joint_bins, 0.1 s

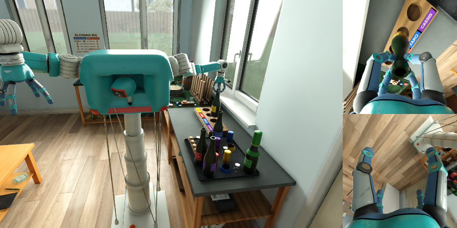R joints 82 81 -52 116 -68 105 148, 366 -316 548, 0 0 -100, 0 100 0, 126, tips 0 -73 123, 72 0 123, 0 72 123, -72 0 123. L joints -65 28 85 66 -115 97 -117, -349 675 304, 0 -1 -100, 96 -29 0, 23, tips 0 21 121, 18 0 121, 0 -16 121, -18 0 121. Torso joints 583. Base. Camera 1008 69 793, -89 15 -44, 15 99 2

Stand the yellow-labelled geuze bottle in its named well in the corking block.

128 128 128 128 128 128 128 255 128 128 128 128 128 128 128 128 128 128 128 128 128 129 131 119 126 126 110 17 128 128 128 128 128 128 128 128 128 128 128 128 128 128 128 128
